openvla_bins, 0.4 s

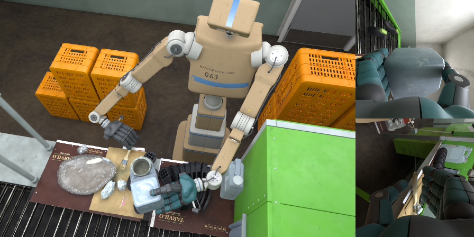R -300 154 1597, 75 64 15, 44 -33 -83, 39, tips 0 -34 180, 43 31 184, 14 31 184, -14 31 184, -43 31 184. L -91 346 1115, -96 25 -15, 0 -52 -85, 136, tips 0 82 182, 43 -80 184, 14 -80 184, -14 -80 184, -43 -80 184. Camera 1480, 2 -50 -86

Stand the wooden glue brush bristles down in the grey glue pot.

127 129 128 127 129 128 64 128 130 128 128 126 128 128 126 128 128 126 128 128 126 128 128 128 128 128 128 128 198 128 128 128 128 128 128 128 128 128 128 128 128 128 128 128
